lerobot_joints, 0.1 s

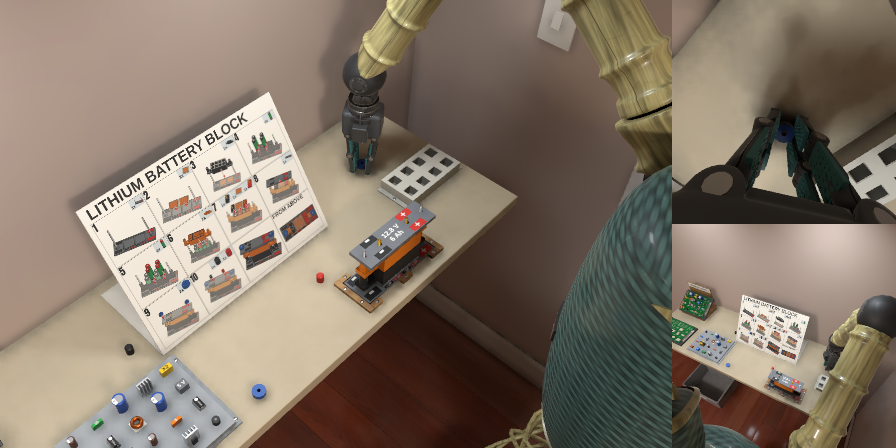R joints 136 20 -4 109 -26 -27 83, 680 -395 871, 0 0 -100, -97 -24 0, 20. Torso joints 643. Camera 238 683 1964, 28 -60 -75, -91 -42 0
{"j1.pos": 136.1, "j2.pos": 20.4, "j3.pos": -4.1, "j4.pos": 109.0, "j5.pos": -26.3, "j6.pos": -27.2, "j7.pos": 82.8, "grip.pos": 18, "t1.pos": 642.8}

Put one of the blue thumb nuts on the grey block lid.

{"j1.pos": 136.1, "j2.pos": 20.5, "j3.pos": -4.1, "j4.pos": 108.9, "j5.pos": -26.3, "j6.pos": -27.3, "j7.pos": 82.8, "grip.pos": 9, "t1.pos": 642.8}
